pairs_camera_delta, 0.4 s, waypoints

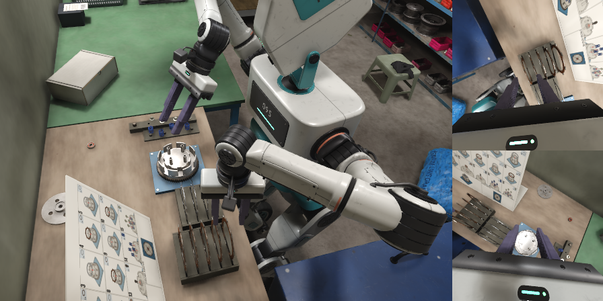R -150 -73 878, -47 78 42, -63 -63 45, 48. L 6 163 780, -5 67 74, -100 -1 -5, 50. Base. Camera 855, 5 -67 -74

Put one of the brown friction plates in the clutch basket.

R: position x=-17 y=+49 z=-23 rotation rx=-8.3 ry=-18.4 rz=+3.3 | L: position x=+2 y=+5 z=+6 rotation rx=+0.7 ry=-9.2 rz=-10.3 grip=-36 | base forward=+0 left=+0 turn_left=+0.0
